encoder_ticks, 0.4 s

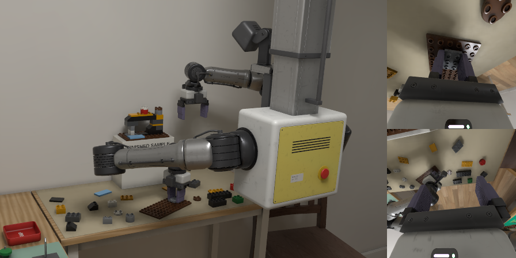R joints 109 8 -90 78 -72 96 -109, 528 37 311, 0 0 -100, 0 -100 0, 94. L joints 75 45 -93 123 73 -84 11, 408 168 25, 0 0 -100, -92 -38 0, 31. Torso joints 421. Base. Camera -1098 1057 734, 82 -52 -24, -52 -85 5
3287,2144,1024,2940,1226,3144,808,94,2898,2564,989,3444,2883,1089,2171,31,421,0,0,2048

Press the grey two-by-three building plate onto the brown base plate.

3286,2144,1024,2940,1226,3144,808,94,2895,2563,987,3442,2880,1091,2171,1,421,0,0,2048
